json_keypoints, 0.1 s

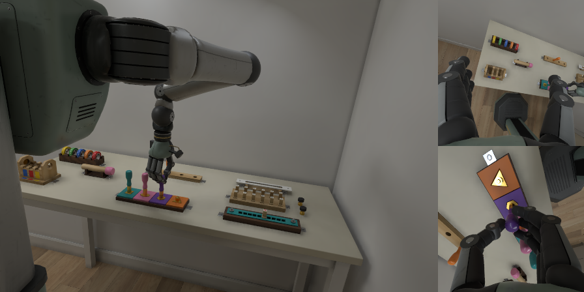R 425 -173 107, 1 0 -100, -89 46 -1, 18, tips 0 -17 145, 23 10 145, 0 19 147, -23 11 145. L 432 383 439, 62 -18 -77, 2 -97 25, 126, tips 0 76 145, 23 -74 147, 0 -74 147, -23 -74 147. Base. Camera -411 -427 520, 95 6 -30, 9 -99 9
{"right": {"points": [423.9, -172.7, 227.1, 442.0, -181.4, 107.3, 408.2, -164.2, 107.0], "thumb": [0.0, -16.9, 144.6], "index": [23.0, 10.4, 144.9], "middle": [0.0, 18.7, 147.2], "ring": [-23.0, 11.0, 145.2]}, "left": {"points": [357.9, 404.9, 531.3, 433.2, 312.2, 457.3, 430.2, 453.8, 421.3], "thumb": [0.0, 75.8, 144.9], "index": [23.0, -74.1, 146.5], "middle": [0.0, -74.1, 146.5], "ring": [-23.0, -74.1, 146.5]}, "base": [0.0, 0.0, 0.000]}

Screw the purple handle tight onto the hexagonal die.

{"right": {"points": [423.3, -173.5, 226.6, 430.9, -182.5, 106.6, 417.7, -163.9, 106.6], "thumb": [0.0, -7.1, 140.6], "index": [23.0, 8.5, 143.9], "middle": [0.0, 5.6, 143.2], "ring": [-23.0, 9.1, 144.2]}, "left": {"points": [358.0, 405.1, 531.2, 433.4, 312.5, 457.2, 430.4, 454.1, 421.2]}}
